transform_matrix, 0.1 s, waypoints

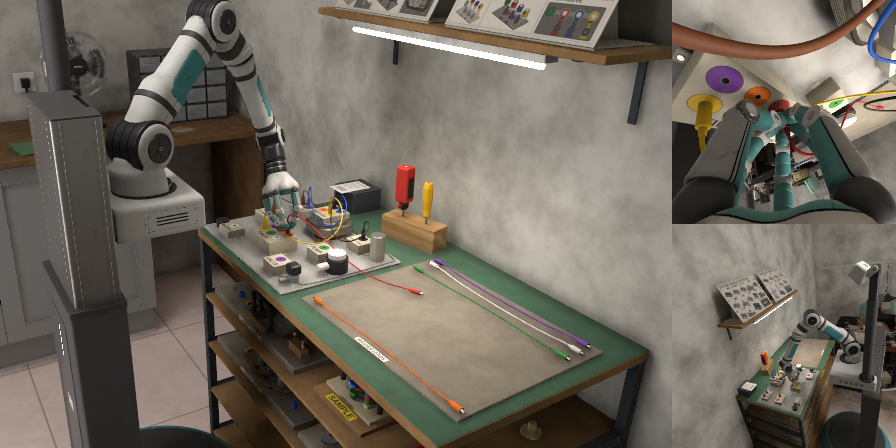R 482 95 84, -4 -47 -88, -11 -87 47, 5, tips 0 -8 140, 10 -4 146, 9 8 144, -8 8 144, -10 -3 145. Base. Camera -353 -1459 817, 50 78 -38, 85 -53 2
matrix: 0.994 -0.107 -0.036 0.482 -0.111 -0.874 -0.473 0.095 0.019 0.474 -0.880 0.084; gripper: 0.005; thumb: 0.000 -0.008 0.140; index: 0.010 -0.004 0.146; middle: 0.009 0.008 0.144; ring: -0.008 0.008 0.144; little: -0.010 -0.003 0.145
base: 0.000 0.000 0.000

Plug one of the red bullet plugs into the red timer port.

matrix: 0.994 -0.101 -0.039 0.481 -0.108 -0.870 -0.481 0.091 0.015 0.483 -0.876 0.064; gripper: 0.031; thumb: 0.000 0.012 0.123; index: -0.032 0.010 0.100; middle: -0.018 -0.024 0.104; ring: 0.018 -0.024 0.103; little: 0.030 0.010 0.102
